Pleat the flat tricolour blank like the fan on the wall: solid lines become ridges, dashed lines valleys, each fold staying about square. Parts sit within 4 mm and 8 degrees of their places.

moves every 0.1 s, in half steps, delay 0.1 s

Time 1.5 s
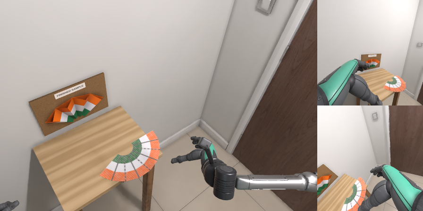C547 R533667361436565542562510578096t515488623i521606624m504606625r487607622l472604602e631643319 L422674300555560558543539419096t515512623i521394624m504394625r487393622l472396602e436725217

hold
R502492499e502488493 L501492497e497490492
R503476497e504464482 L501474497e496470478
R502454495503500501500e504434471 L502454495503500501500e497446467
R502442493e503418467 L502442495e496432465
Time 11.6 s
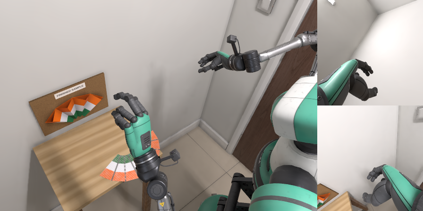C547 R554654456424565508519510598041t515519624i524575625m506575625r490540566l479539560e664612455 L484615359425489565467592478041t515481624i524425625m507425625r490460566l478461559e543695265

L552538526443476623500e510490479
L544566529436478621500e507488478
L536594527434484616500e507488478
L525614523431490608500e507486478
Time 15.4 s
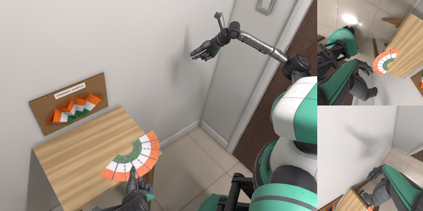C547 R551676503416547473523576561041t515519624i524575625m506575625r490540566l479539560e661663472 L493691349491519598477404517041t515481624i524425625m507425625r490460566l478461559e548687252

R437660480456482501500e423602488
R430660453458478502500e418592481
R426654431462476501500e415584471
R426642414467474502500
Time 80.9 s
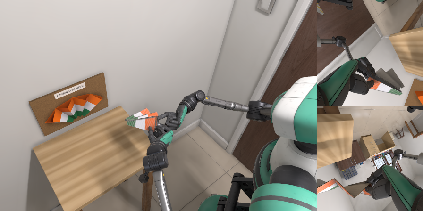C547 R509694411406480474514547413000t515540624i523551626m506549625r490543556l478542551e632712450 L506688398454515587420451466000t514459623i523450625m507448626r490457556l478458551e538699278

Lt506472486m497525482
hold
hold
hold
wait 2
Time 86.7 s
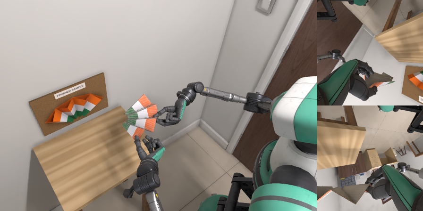C547 R509693415408487462520569430000t515540624i523550625m507550626r490543556l478542551e628705456 L497687385456496590433436464034t516478624i525429626m506430625r490460564l478460556e544699267

L501500497r500500501
hold
L501500497l501501501
L504498492
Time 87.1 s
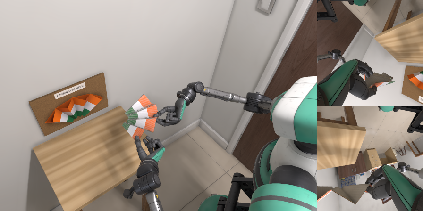C547 R509693415408487462520569430000t515540624i523550625m507550626r490543556l478542551e628705456 L497688385456496590433436464033t515477624i524429626m506429625r490460566l478460558e544699267

L509500484
L515500476498500501500
L517498470497502503500
L518494468490504508500
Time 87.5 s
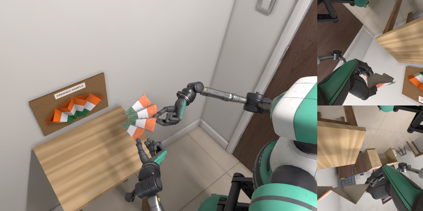C547 R509693415408487462520569430000t515540624i523550625m507550626r490543556l478542551e628705456 L499688381456497590433435464033t515477624i524429626m506429625r490460566l479461559e546698264

Ri496485492m498483489 L519492470482504515500
R499494498506500498500 L522492477476506522500
R499488498515498495500 L520496486477508523500
R497482497525496493500i495488494m499484489 L518504491477508525500
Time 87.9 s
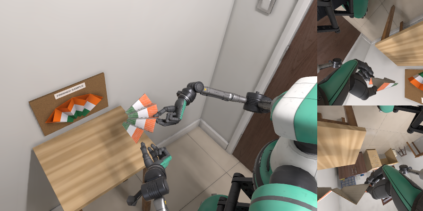C547 R509693414408489462520571432000t515540624i525550625m505550626r490543556l478542551e628704456 L503687376459503591440424475033t515477624i524429626m506429625r490460566l479461559e546692258

R497480497533494490500 L517508494480508526500
R495478493536494487500 L515510499481506528500
R495476493536496487500t502531484i497482492 L513510502481504528500
R495478491536496487500i497481491m499484490 L510510505481502530500
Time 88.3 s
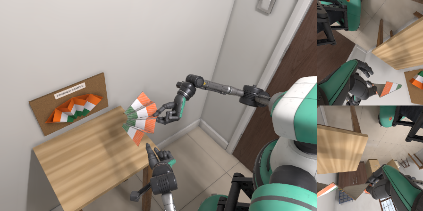C547 R508689414410505458528582450000t514541623i521552625m506550625r490543556l478542551e622697460 L506689375462508592455412489033t515477624i524429626m506429625r490460566l479461559e545688257

R495480491536496489500 L508508505481502530500
R496480489536496489500i496484492 L505508507481500528500
R495480487536496487500i496486494m499483490 L502508510478498527500
R495480485536494487500i495488494m499482489 L498506513479496529500
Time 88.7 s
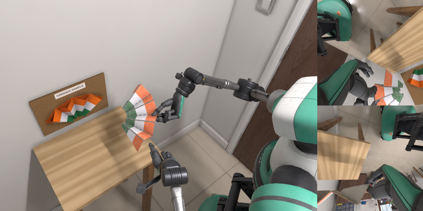C547 R508686412412522459535589472000t514540624i526549625m506551626r490543556l478542551e613689462 L508691376461513591474404502033t515477624i524429626m506429625r490460566l479461559e542687258

R493482488536494487500i494491496 L497504514481496528500
R493484486536496487500 L496504512480494526500
R494484483535496490500t503531484i496485493m499482489 L496502512480494526500
R496490489524498491500i496483492 L498500507485494518500
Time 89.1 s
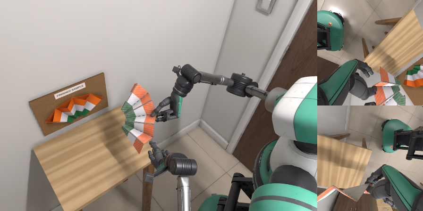C547 R506683410416540464544590496000t513541623i523551626m505551626r490543556l478542551e602680460 L507692379455517588493401515033t515477624i524429626m506429625r490460566l479461559e538689265

R499496496511498496500
Rt504530484i497482491m498482488 L500498500
R502500499 L500498500500500500500
hold
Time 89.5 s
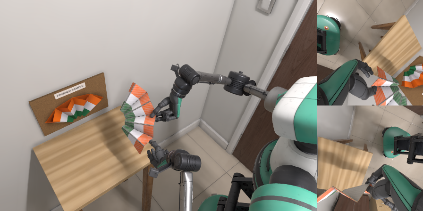C547 R506683409417545466546589504000t513541623i522551625m506551626r490543556l478542551e598677458 L506692379452518586498402520033t515477624i524429626m506429625r490460566l479461559e536689268

R501500502494500502500 L501502497503502497500
R503506508484502504500 L502508489512508487500
R507512512475502507500 L502510482520512478500
R507514512471502508500e539540509 L500508477524512472500
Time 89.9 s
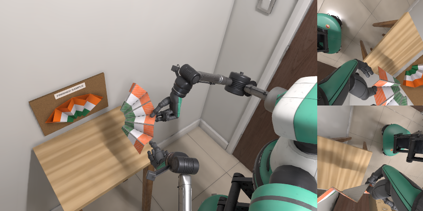C547 R506684409416541464545589497000t513540623i522550625m506551625r490543556l478542551e599678459 L507693378456516588493401515033t515477624i524429626m506429625r490460566l479461559e538689266

R507514512469502509500 L500506477523512470500
R507514512469502507500i497484492m498482488 L498504477523510470500
R507516512470504507500 L495502481523508470500
R506516511471504508500 L492498484523508470500
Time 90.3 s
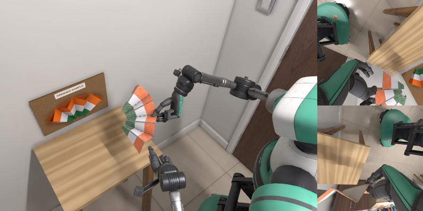C547 R507686412414528458540589478000t513540623i523550625m506551625r490543556l478542551e607686461 L507694374465510593474404500033t515477624i524429626m506429625r490460566l479461559e544685255

R506518511471502508500i496486493 L486496486523506470500
R506518511469502509500 L483494489523504470500
R506518511469502509500t505531484i495488494 L481494494523504468500
R505518507469502507500i495492496 L478494497523502468500
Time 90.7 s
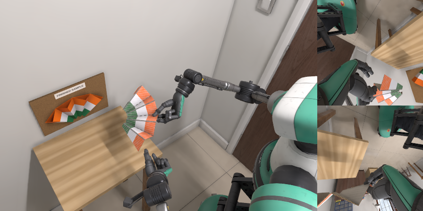C547 R509689413412514455534585459000t513540624i526548624m506551625r490543556l478542551e615692461 L504693371470502595454412487033t515477624i524429626m506429625r490460566l479461559e548685251

R505518507470502507500i495489495 L476492498523502468500
R505518507471502508500i496483492m499482489 L476492498523500468500
R505516507475502507500i495484493 L478492499520498474500
R501510504484502504500 L487496500512498485500
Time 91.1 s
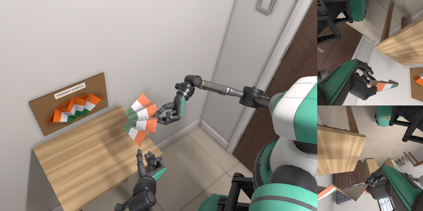C547 R509692415411500455530576442000t514540623i524551625m506551625r490543556l478542551e622698460 L499691371470494595436427475033t515477624i524429626m506429625r490460566l479461559e548690254

Ri495488494 L496496501
Ri494492496m499481488
hold
Rt505531484i495487494 L500502500500500500500t500499500i500502500m500501500
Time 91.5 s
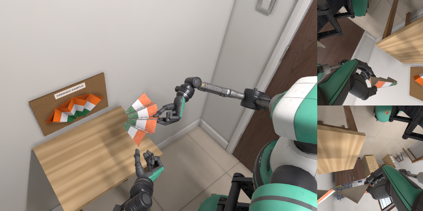C547 R509693415411498455529573438000t514540623i525551625m506551626r490543556l478542551e624701458 L498691371469492595433431473033t515477624i524429626m506429625r490460566l479461559e548692255

Ri495485493 L495512510507502502500t500496500i500505500m500504500
L491526522516502503500t500496500i500505500
Rt505531484i493490496 L486522537516502503500t500496500i500506500m500504500
L481506547t500496500i500506500m500504500
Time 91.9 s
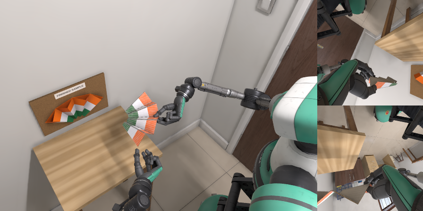C547 R509693415411498455529573439000t514540624i527549625m506551626r490543556l478542551e624701458 L497694374470485594433432469025t515474624i524434626m506433625r490460566l479461559e549695258

Ri494487494 L483492547i500506500m500504500
Ri495483491 L490492538t500496500i500506500m500504500
L497496520t500496500i500506500m500504500
Ri494486493 Li500506500m500504500
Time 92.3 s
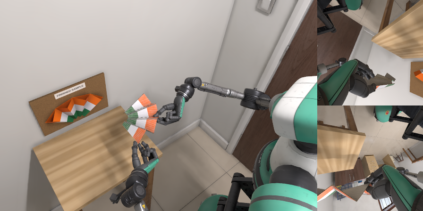C547 R509693415411498455529573439000t514540623i524551625m506550625r490543556l478542551e624701458 L494693382471484594434432468015t516469624i524441626m506438625r490460566l479461559e545699266

Rt506531484i496483491 Lt499496500i500506499m500504500
Lt499496500i500506499m500505500
Lt500496500i500504500m500505500
Ri495484492 Lt500495500m500505500
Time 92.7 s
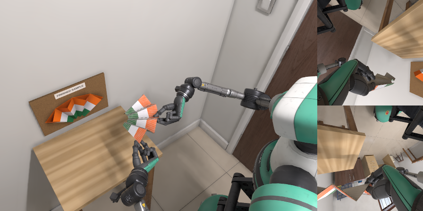C547 R509693415411498455529573439000t514540623i524551625m506550625r490543556l478542551e624701458 L494693383471484594434432468004t515465624i524448625m506443625r490460566l479461559e545699266

Lt500495500m500505500
Lt500495500
Ri495485493 Lt500495500
Lt500493498i499504499m500503499
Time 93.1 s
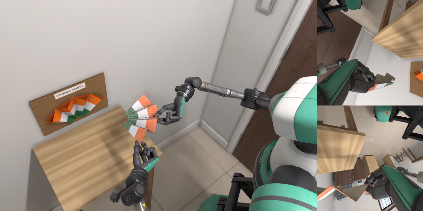C547 R509693415411498455529573439000t514540624i525551625m506550625r490543556l478542551e624701458 L494693383471484594434432468000t516460625i524449626m506449625r490460566l479461559e545699266

Ri496482491 Lt502481492i497509496m499509495r500500498l500500498
Ri500477488m499484489 L500498500t503476489i496512495m499512494r500500497
Lt502485493i498508496m500507496r500500497l501499497
Rt502531484i496482491m499485490 Lt501494498i499504498m501502499r500500497
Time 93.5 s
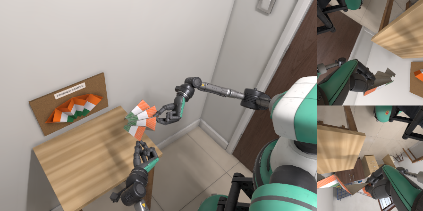C547 R509693415411498455529573439000t517540624i523551625m506549625r490543556l478542551e624701458 L494693383471484594434432468000t515455623i523450626m504452624r490460564l479461557e545699266

Ri496484493 Lt500500499i500501499m501499500r500500497l501499498
L502500495t500501500i500499500m500499501
Rt500531484i496483492 L505502485t500507500i501493501m500492501r500500501l500501501
Ri498477488 L509504473t500516501i502485501m500483501l500501503
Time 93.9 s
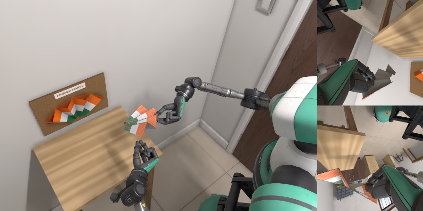C547 R509693415411498455529573439000t517541624i518553626m505547624r490543556l478542551e624701458 L494693382471484594434432468000t515458623i524448625m506450625r490460561l479460555e545699266

L513506459t499519500i501481500m500481500r500500502l500501504
Rt499530484i496481490m499486491 L517502453496500499500i500486500m500486500r500500502
Rt499531484i496485493 L517486460485498495500t500507500i499493499r500500502
L516472473476496492500i499498500m500498500r500500502l500500501
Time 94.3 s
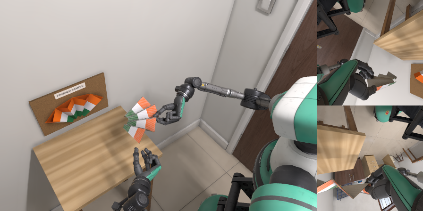C547 R509693415411498455529573439000t517540624i524550625m506549625r490543556l478542551e624701458 L497694374470486594434432469032t514476624i525430626m506430625r490460564l479461559e549697260

Ri497482491 L509468490476496492500r500500502
Ri500475487m499488492 L504476499481498494500i499500500
Rt499530484i499476487 L501486502
Rt497531484i497482491m499486491 L500496500496500499500
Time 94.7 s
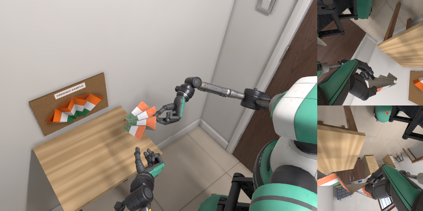C547 R509693415411498455529573439000t517540624i523551625m506548624r490543556l478542551e624701458 L498689372468502595431431478034t515478624i524429626m506429625r490460566l479461560e546689256

Ri496486493
hold
Ri496488494
Ri495494497
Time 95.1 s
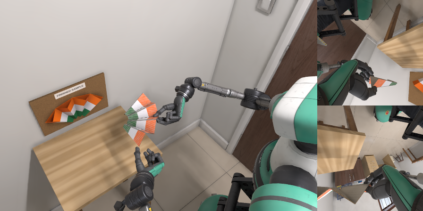C547 R509693415411498455529573439000t516539624i527549625m506550625r490543556l478542551e624701458 L498689372468502595431431478034t515478624i523429625m506429625r490460566l479461560e545688256

hold
Ri495491496
Ri494486494 L501500502
L499510509506500500500
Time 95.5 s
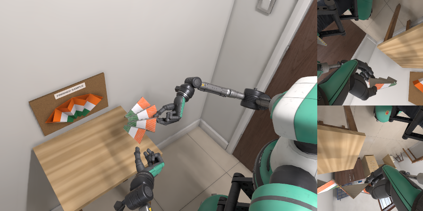C547 R509693415411498455529573439000t516540624i525552625m505550625r490543556l478542551e624701458 L498689372468502595431431478034t515478624i523429625m506429625r490460566l479461560e545688256

Ri495483492 L496522518514500497500
Ri496479490 L495522517514500497500
hold
Ri495484492
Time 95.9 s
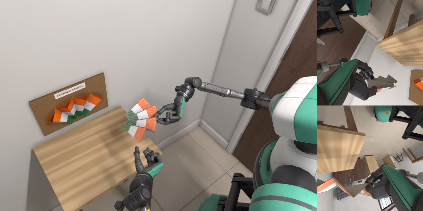C547 R509693415411498455529573439000t515540624i525551625m505549625r490543556l478542551e624701458 L498692375468496595430434473034t515478624i523429625m506429625r490460566l479461560e546692258

Rt499531484i495488494
Ri495489495
hold
Ri496485492 L500500500
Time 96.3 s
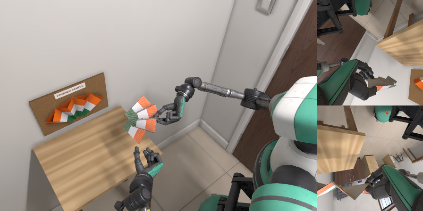C547 R509693415411498455529573439000t515540624i524551625m505550625r490543556l478542551e624701458 L498692375468496595430434473034t515478624i523429625m506429625r490460566l479461560e546692258

Ri495486493 L498498505t500496500i500505500m500505500
Ri496484492 L490490514497502503500t500491500
Ri497480490 L484486525495502504500t500496500i500505500m500505500
L484490533t500497500i500505500m500505500
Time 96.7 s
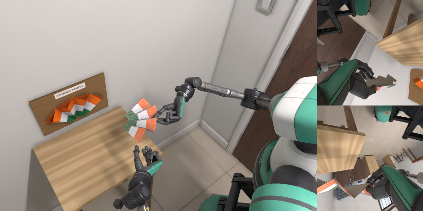C547 R509693415411498455529574439000t514540624i521552625m505550625r490543556l478542551e624701458 L496691376469496595431433475024t515472624i523433625m506433625r490460566l479461560e545693260

Ri497483492 L488498532i500502500m500502500
Ri496488494m499483489 L494500524t501493499i500503499m500503499r500500499l500500499
L496498512t500500501i500501500m500501500r500499500l501500500
Ri497485493 Lt500499500i500501500m500501500l501500500
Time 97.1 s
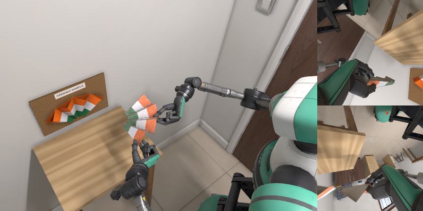C547 R509693415411498455529573439000t514540624i523550625m506550625r490543556l478542551e624701458 L494690382469497595431432476016t515469624i523437625m506437625r490460566l479461559e541694266

Lt501490497i499506499m500506498r500500499l500500499
Ri497483492 Lt500499500i500501500m500501500r499500500l499500500
Ri499478488
Lt499504501i501499500m500499501r500500501l500500501
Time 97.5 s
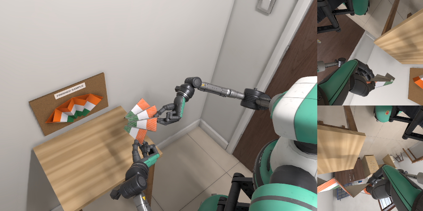C547 R509693415411498455529573439000t514540624i520551625m506549625r490543556l478542551e624701458 L494690382469497595431432475010t516465623i523440625m506440625r490460565l478461559e540694266

Ri497484492 L502496506508502504500t500497500i500504500m500504500
Ri497489495 L504492511517502506500t500496500i500504500
L505490513520502508500t500496500i500504500m500504500
L505492509517502505500t500499500i500501500m500501500
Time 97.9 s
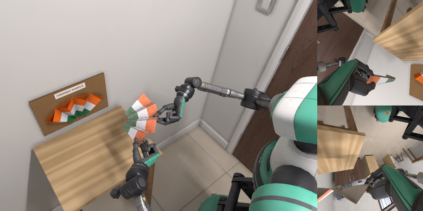C547 R509693415411498455529573439000t514540624i524550625m506550625r490543556l478542551e624701458 L494689384470490595432432471007t515465624i523443625m506443625r490460566l478461560e541695267

L504496505510502503500t501491497i499504498m500504498r500500498l501500498
L501498502t500499500i500501500m500501500r499500500l501500500
Lt500495498i500502499m500503499r500500499l500500499
Lt501489496i499506499m500506498r500500497l500500498
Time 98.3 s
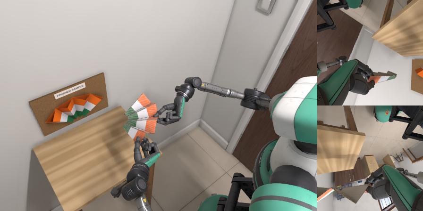C547 R509693415411498455529573439000t514540624i524550625m506550625r490543556l478542551e624701458 L495688385471484594433433468001t516461623i523445625m506445625r490460565l479461559e543698268

Lt502483493i498508497m500508496
Lt501487495m500506497r500500497l501499497
Lt501489496i499506498r500500497
Lt501491497i500505498m499504498l501499498
Lt500492498i500504499r500500497l500500498
